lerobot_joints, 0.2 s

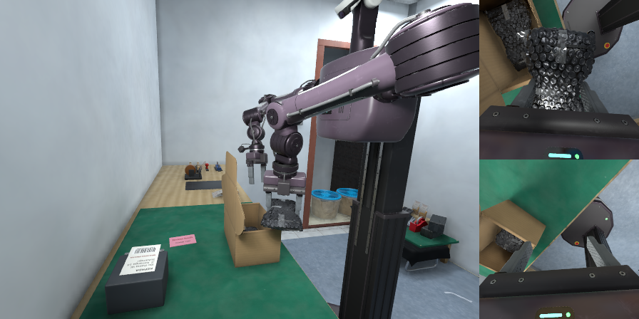R joints 76 68 -98 127 -65 -9 12, 335 -193 184, -1 23 -97, -73 -67 -15, 92. L joints 84 46 -104 119 -70 -6 45, 356 125 181, -8 -13 -99, -90 44 1, 69. Torso joints 863. Base. Camera 610 672 442, -21 -96 -18, -98 21 3
{"right_j1.pos": 76.2, "right_j2.pos": 68.4, "right_j3.pos": -97.9, "right_j4.pos": 127.4, "right_j5.pos": -65.2, "right_j6.pos": -8.9, "right_j7.pos": 11.7, "right_grip.pos": 84, "left_j1.pos": 84.0, "left_j2.pos": 45.6, "left_j3.pos": -104.3, "left_j4.pos": 118.7, "left_j5.pos": -69.7, "left_j6.pos": -6.2, "left_j7.pos": 45.2, "left_grip.pos": 63, "t1.pos": 863.1, "forward.pos": 0.0, "left.pos": 0.0, "turn_left.pos": 0.0}

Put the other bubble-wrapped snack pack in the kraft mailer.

{"right_j1.pos": 76.1, "right_j2.pos": 68.5, "right_j3.pos": -98.0, "right_j4.pos": 127.4, "right_j5.pos": -65.2, "right_j6.pos": -8.9, "right_j7.pos": 11.7, "right_grip.pos": 84, "left_j1.pos": 82.7, "left_j2.pos": 35.6, "left_j3.pos": -101.6, "left_j4.pos": 113.7, "left_j5.pos": -71.3, "left_j6.pos": -8.0, "left_j7.pos": 59.5, "left_grip.pos": 62, "t1.pos": 863.2, "forward.pos": 0.0, "left.pos": 0.1, "turn_left.pos": 0.0}
